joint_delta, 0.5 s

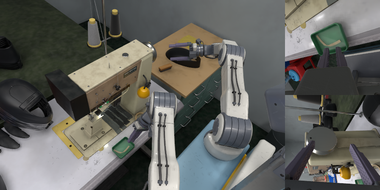R joints 57 72 55 76 84 143, 780 -532 1108, 78 57 -26, -21 -15 -97, 80. L joints -49 78 74 147 -47 -124, 641 -89 833, 15 43 -89, -30 -84 -45, 14. Torso joints 855. Camera 272 337 1850, 41 -52 -75, -72 -69 8

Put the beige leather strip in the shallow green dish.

L451419520486397488540
